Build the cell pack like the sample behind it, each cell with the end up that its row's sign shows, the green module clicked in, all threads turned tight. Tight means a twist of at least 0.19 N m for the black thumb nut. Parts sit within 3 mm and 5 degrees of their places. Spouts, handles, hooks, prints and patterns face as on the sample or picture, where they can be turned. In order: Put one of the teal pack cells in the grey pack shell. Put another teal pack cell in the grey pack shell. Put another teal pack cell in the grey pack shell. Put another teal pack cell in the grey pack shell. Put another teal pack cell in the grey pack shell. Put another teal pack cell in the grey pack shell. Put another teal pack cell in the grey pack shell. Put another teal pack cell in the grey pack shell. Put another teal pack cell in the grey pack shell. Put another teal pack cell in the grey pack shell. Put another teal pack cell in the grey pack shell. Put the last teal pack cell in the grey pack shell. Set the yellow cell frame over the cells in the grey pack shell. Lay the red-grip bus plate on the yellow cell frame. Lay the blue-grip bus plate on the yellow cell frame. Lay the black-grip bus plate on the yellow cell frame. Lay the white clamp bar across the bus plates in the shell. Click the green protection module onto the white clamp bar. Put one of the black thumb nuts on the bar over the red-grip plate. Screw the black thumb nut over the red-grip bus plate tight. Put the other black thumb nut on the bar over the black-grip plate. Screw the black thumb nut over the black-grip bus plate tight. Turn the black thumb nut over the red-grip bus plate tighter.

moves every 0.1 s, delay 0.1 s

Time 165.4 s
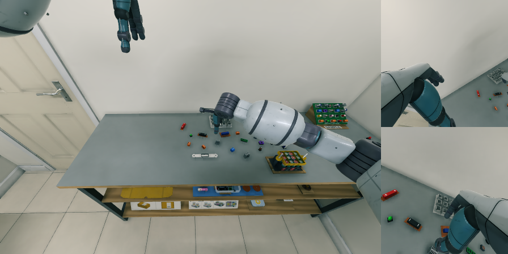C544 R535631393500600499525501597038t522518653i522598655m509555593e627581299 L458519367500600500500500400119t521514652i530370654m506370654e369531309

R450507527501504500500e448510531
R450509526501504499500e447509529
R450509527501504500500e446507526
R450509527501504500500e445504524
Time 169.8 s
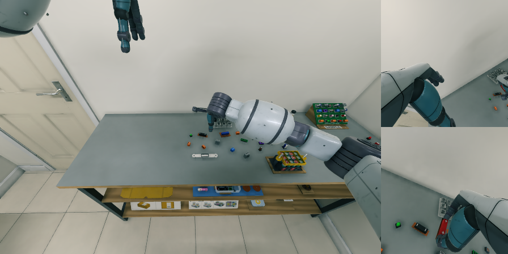C544 R533630391500600501525499597025t521526653i522590654m509555579e621583303 L458519367500600500500500400119t521514652i530370654m506370654e369531309

R551492472499495500500
R551493472499496500500
R551493472499496500500e543478456
R551492472499496500500e542473453
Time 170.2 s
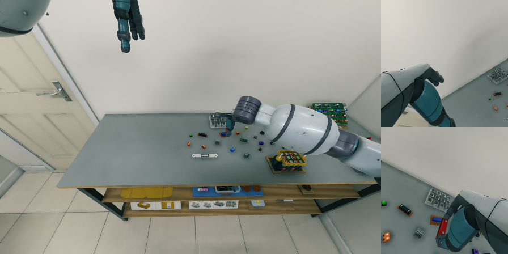C544 R554626379500600501518499598025t521526653i522590654m509555579e641577287 L458519367500600500500500400119t521514652i530370654m506370654e369531309

R550493471499496501500e539472451
R550493471499496501500e536471449
R551493472500496500500e532469448
R551492473500496500500
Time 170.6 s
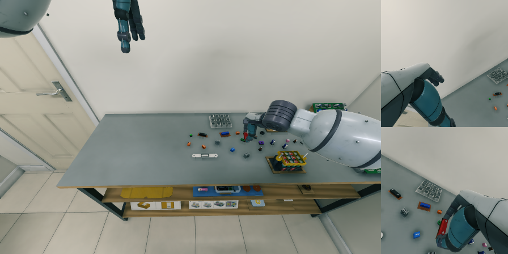C544 R575623367499600501512499599025t521526653i522590654m509555579e657565266 L458519367500600500500500400119t521514652i530370654m506370654e369531309

R551493472499496500500
R551492472499496501500
R549492472500496501500
R544495476500496500500
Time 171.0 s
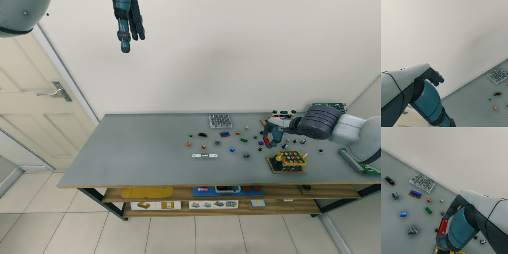C544 R596620355499600501507499600025t521526653i522590654m509555579e667551244 L458519367500600500500500400119t521514652i530370654m506370654e369531309

R537498479500497500500
R529502484499497500500
R524506487
R518513490499499500500t502512498m500501499
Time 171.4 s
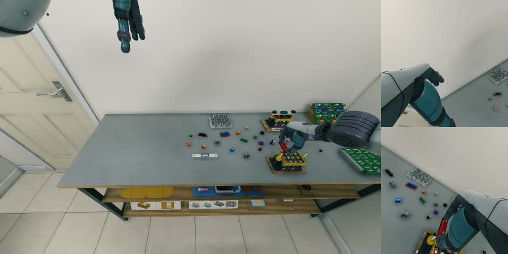C544 R610620347499600501502499600025t521526653i522590654m509555579e671538227 L458519367500600500500500400119t521514652i530370654m506370654e369531309

R515517492500499500500
R508518496
R504515498
R500509500
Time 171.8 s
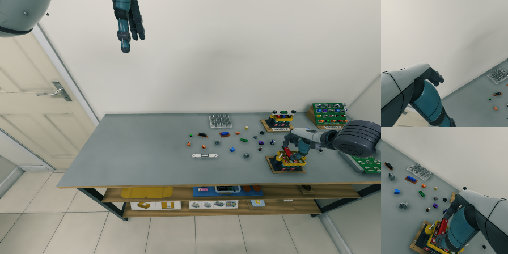C544 R615626344499600501500499600026t522527653i522590654m509556578e671535223 L458519367500600500500500400119t521514652i530370654m506370654e369531309

R500504500
hold
hold
R500503499500499500500
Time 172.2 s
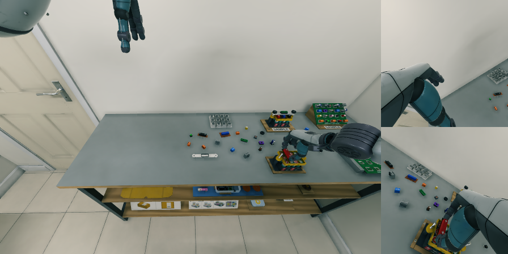C544 R615628344499600501501499600026t522527653i522590654m509556578e671536223 L458519367500600500500500400119t521514652i530370654m506370654e369531309

R500506499
R500508499
R500508500500499500500t501509499i501492499
R499508500t500503500i500497500
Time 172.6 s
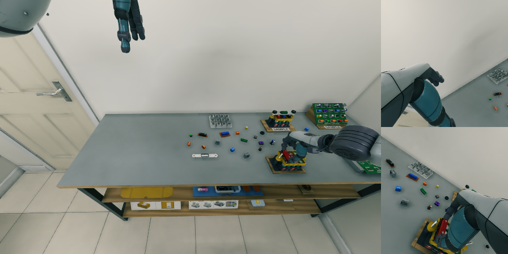C544 R615630344499600501500499600026t522527653i522590654m509556578e671536224 L458519367500600500500500400119t521514652i530370654m506370654e369531309

R499507500t500499500i500501500
hold
Rt500499500i500501500
Rt500499500
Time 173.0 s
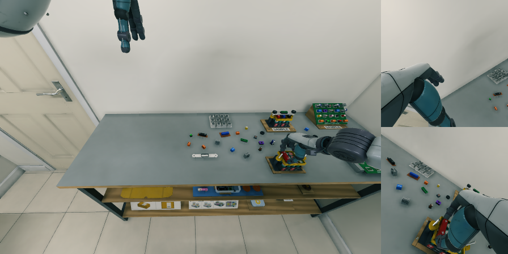C544 R615633344499600501499499600028t522525653i522592654m509556578e671537224 L458519367500600500500500400119t521514652i530370654m506370654e369531309

Rt500497500i500503500
Rt500496500i500504500
Rt500496500i500503500m500499504
Rm500499507
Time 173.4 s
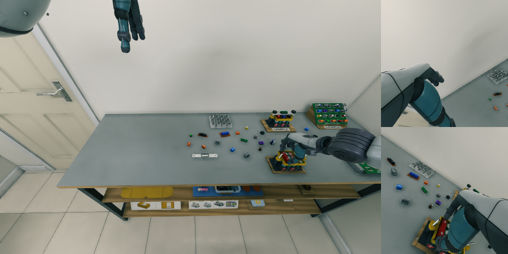C544 R615633344499600501499499600033t522522653i522595655m509556578e671537224 L458519367500600500500500400119t521514652i530370654m506370654e369531309

R500499500i500501500m500501508
R500494500m500500508
R500487500t500499500m500500507
R498477503500502500500m500499506
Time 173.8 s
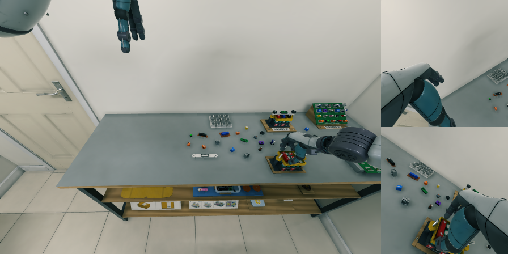C544 R615631344499600501499499600035t522520653i522596655m509555588e671537224 L458519367500600500500500400119t521514652i530370654m506370654e369531309

R494471506500504500500
R487473513500508500500
R480481519500513500500t500498500i500502500
R474492525500517500500
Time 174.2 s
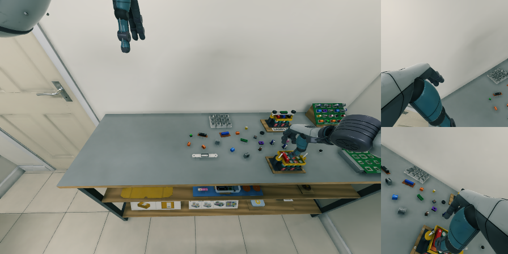C544 R611621348499600501507499600035t522520653i522596655m509555592e671537225 L458519367500600500500500400119t521514652i530370654m506370654e369531309

R472500527500519499500e491534547
R471507527500519499500
R471509527500519499500
R470512526500520500500
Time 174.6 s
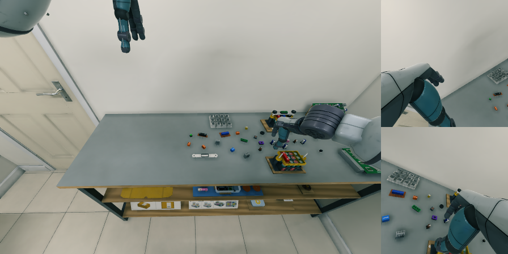C544 R600621358499600501533500594038t522518653i522598655m509555593e668550242 L458519367500600500500500400119t521514652i530370654m506370654e369531309

R469512527500520500500
R470513527500520499500
R470513527500519499500
R470513527500519499500e464529551
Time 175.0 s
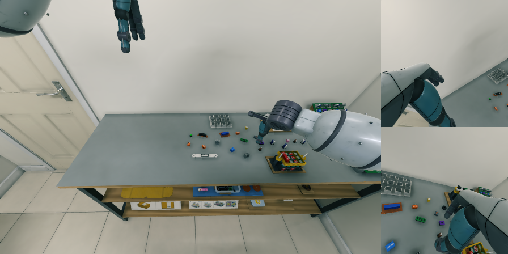C544 R588625369499600501559500581038t522518653i522598655m509555593e658565264 L458519367500600500500500400119t521514652i530370654m506370654e369531309

R470513527500519499500e461526550
R470513527500520499500e459525548
R470513526499520499500
R470513527500519499500
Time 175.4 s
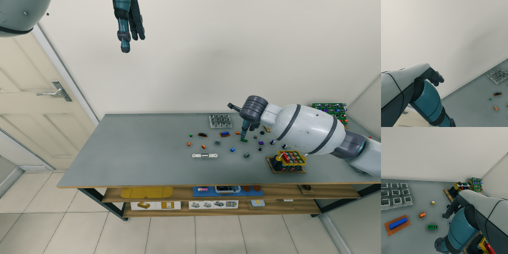C544 R576630380499600501579500562038t522518653i522598655m509555593e643576283 L458519367500600500500500400119t521514652i530370654m506370654e369531309

R470512527500519499500
R470513526500519499500
R471512526500519499500
R473513524500518499500e453511529
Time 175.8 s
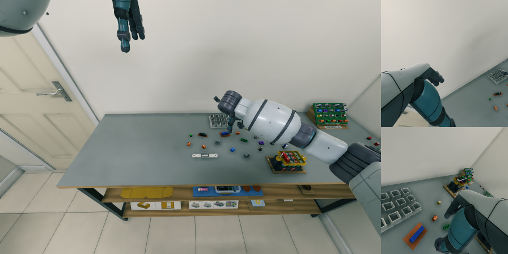C544 R564635391499600500593501538038t522518653i522598655m509555593e624585299 L458519367500600500500500400119t521514652i530370654m506370654e369531309

R477514521500515499500e459507524
R484514514501510500500e472506515
R492513507501506500500
R498507503
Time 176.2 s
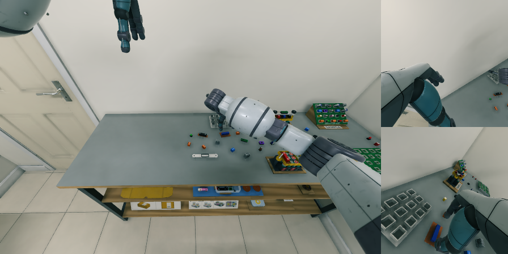C544 R556641398500600500598500519038t522518653i522598655m509555593e608589309 L458519367500600500500500400119t521514652i530370654m506370654e370531309

R500502501
hold
hold
R499505500
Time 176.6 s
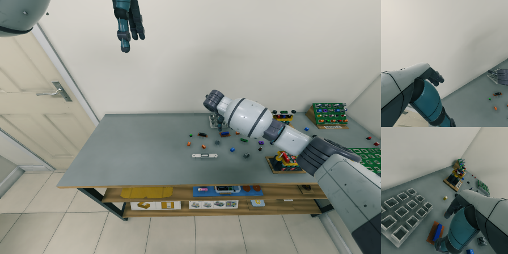C544 R556642399500600500598500518038t522518653i522598655m509555593e606590310 L458519367500600500500500400119t521514652i530370654m506370654e369531309

R499510499500499500500
R499516499
R499517499499499500500t500502500i500499500
R499517499t500506500i500495500
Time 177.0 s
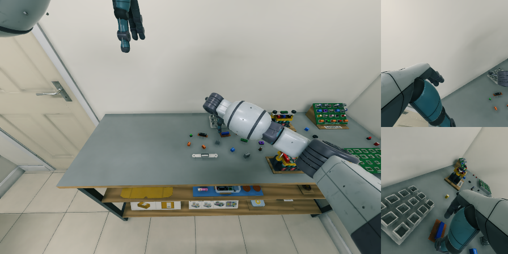C544 R555647399500600500598500519038t522518653i522598655m509555593e606591309 L458519367500600500500500400119t521514652i530370654m506370654e369531309

R499513500t499509500i500492500
R500507500t499505500
Rt500503500i500497500
Rt501507499i501494499m500500497
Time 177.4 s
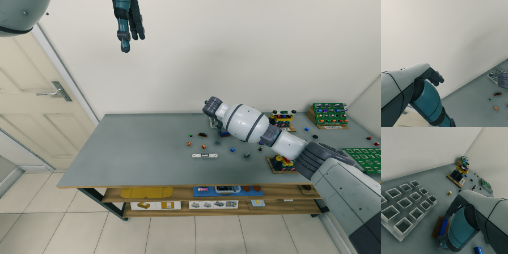C544 R555651399500600499598500520028t521525653i522591655m509555593e604594308 L458519367500600500500500400119t521514652i530370654m506370654e369531309

Rt501512498i501490498m500499496
Rt501511498
Rt501512498i502489498m500500496
R500499500m500500496
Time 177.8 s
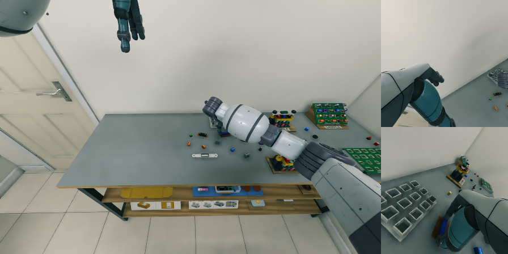C544 R555651399500600499598500520025t522527653i522590654m509554589e605594308 L458519367500600500500500400119t521514652i530370654m506370654e369531309

R500494500m500500496
R500487500m500500496
R502479499500499500500e507489502
R505475497500497500500m500500496
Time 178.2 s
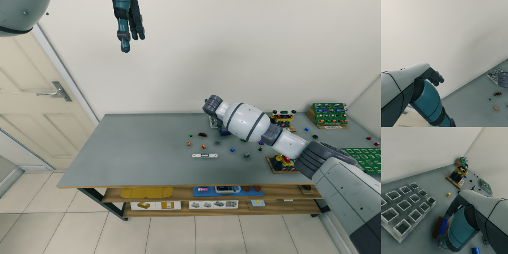C544 R555648398500600500598500520025t522527653i523590654m509554584e605593309 L458519367500600500500500400119t521514652i530370654m506370654e369531309

R510475493500495500500
R513479490500493500500m500501497
R517480488500491500500
R520482485500489500500
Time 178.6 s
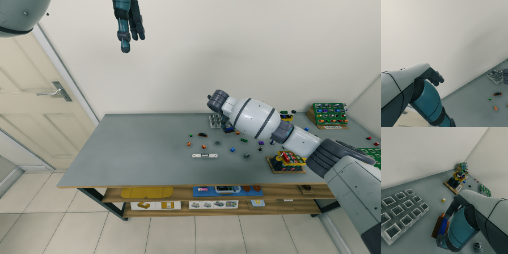C544 R559638396500600500596500528025t522527653i523590654m509555580e612588307 L458519367500600500500500400119t521514652i530370654m506370654e369531309

R525485480500486500500e540485477
R530487477499483500500e546482470
R533487475499481500500e549480464
R534489473500481500500e549479459
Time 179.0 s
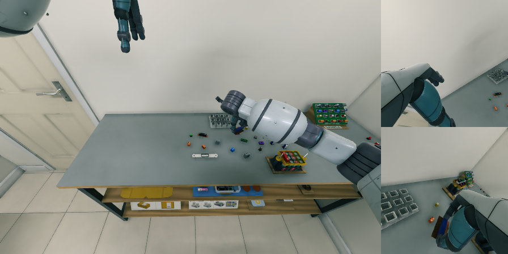C544 R570632387501600500588499548026t522527653i523590654m509555580e628583298 L458519367500600500500500400119t521514652i530370654m506370654e369531309

R535490472500481500500
R535490473500481501500
R534490473499480501500
R534490473499480501500
